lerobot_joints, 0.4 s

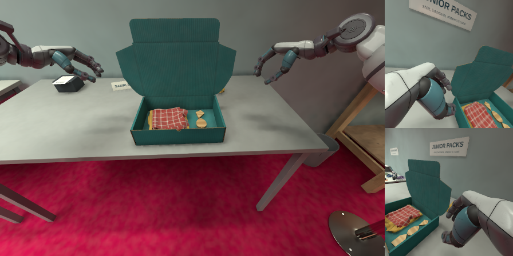R joints 105 67 -57 93 108 -55 5, 805 -342 244, 2 50 -87, 92 34 22, 40, tips 22 29 153, 30 88 155, 6 90 154. L joints 110 64 -66 87 115 -49 21, 851 321 256, -1 -74 -67, -99 9 -8, 39, tips 21 -28 153, 30 -88 155, 5 -88 155. Torso joints 334. Base. Head -5 42. Camera 247 -7 491, 74 -7 -67, -9 -100 0
{"right_j1.pos": 104.6, "right_j2.pos": 67.4, "right_j3.pos": -57.1, "right_j4.pos": 93.4, "right_j5.pos": 107.5, "right_j6.pos": -54.6, "right_j7.pos": 4.5, "right_grip.pos": 33, "right_thumb_x.pos": 21.6, "right_thumb_y.pos": 28.8, "right_thumb_z.pos": 152.8, "right_index_x.pos": 29.7, "right_index_y.pos": 88.3, "right_index_z.pos": 154.5, "right_middle_x.pos": 5.9, "right_middle_y.pos": 89.8, "right_middle_z.pos": 154.2, "left_j1.pos": 110.1, "left_j2.pos": 64.3, "left_j3.pos": -66.0, "left_j4.pos": 86.8, "left_j5.pos": 115.3, "left_j6.pos": -48.5, "left_j7.pos": 21.1, "left_grip.pos": 33, "left_thumb_x.pos": 21.2, "left_thumb_y.pos": -27.9, "left_thumb_z.pos": 153.3, "left_index_x.pos": 30.2, "left_index_y.pos": -87.8, "left_index_z.pos": 154.7, "left_middle_x.pos": 5.4, "left_middle_y.pos": -87.8, "left_middle_z.pos": 154.8, "t1.pos": 334.4, "forward.pos": 0.0, "left.pos": 0.0, "turn_left.pos": 0.0, "pan.pos": -5.1, "tilt.pos": 42.1}

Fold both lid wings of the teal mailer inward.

{"right_j1.pos": 103.0, "right_j2.pos": 67.7, "right_j3.pos": -57.5, "right_j4.pos": 93.1, "right_j5.pos": 105.7, "right_j6.pos": -44.9, "right_j7.pos": 19.4, "right_grip.pos": 34, "right_thumb_x.pos": 21.5, "right_thumb_y.pos": 27.4, "right_thumb_z.pos": 152.9, "right_index_x.pos": 29.7, "right_index_y.pos": 88.0, "right_index_z.pos": 154.5, "right_middle_x.pos": 5.9, "right_middle_y.pos": 89.6, "right_middle_z.pos": 154.3, "left_j1.pos": 109.7, "left_j2.pos": 64.9, "left_j3.pos": -67.1, "left_j4.pos": 88.2, "left_j5.pos": 112.5, "left_j6.pos": -40.6, "left_j7.pos": 30.2, "left_grip.pos": 33, "left_thumb_x.pos": 21.3, "left_thumb_y.pos": -27.7, "left_thumb_z.pos": 153.3, "left_index_x.pos": 30.2, "left_index_y.pos": -87.5, "left_index_z.pos": 154.7, "left_middle_x.pos": 5.4, "left_middle_y.pos": -87.9, "left_middle_z.pos": 154.8, "t1.pos": 334.8, "forward.pos": 0.1, "left.pos": 0.1, "turn_left.pos": 0.0, "pan.pos": -5.2, "tilt.pos": 41.9}
